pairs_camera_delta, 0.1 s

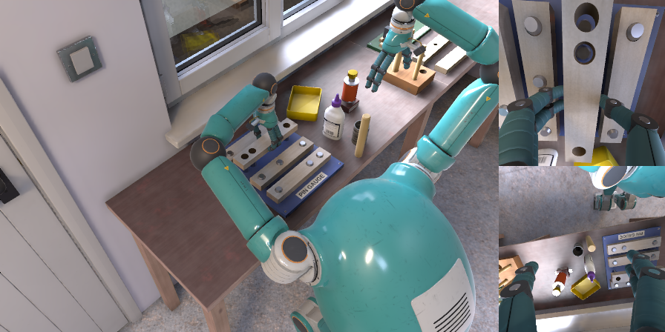R 400 -260 1208, 5 66 75, -80 48 -37, 126, tips 0 -75 146, 12 74 147, -12 74 147. L 54 -83 1420, 4 66 75, -70 -52 49, 44, tips 0 31 145, 12 -30 146, -12 -30 146. Base. Camera 1095, -5 -66 -75

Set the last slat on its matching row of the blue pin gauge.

R: position x=+0 y=+0 z=+0 | L: position x=+0 y=+2 z=+1 rotation rx=+0.2 ry=+0.3 rz=-0.2 grip=-15 thumb thumb_x=+0 thumb_y=-26 thumb_z=-9 index index_x=+0 index_y=+22 index_z=-6 middle middle_x=+0 middle_y=+22 middle_z=-6 | base forward=+0 left=+0 turn_left=+0.0
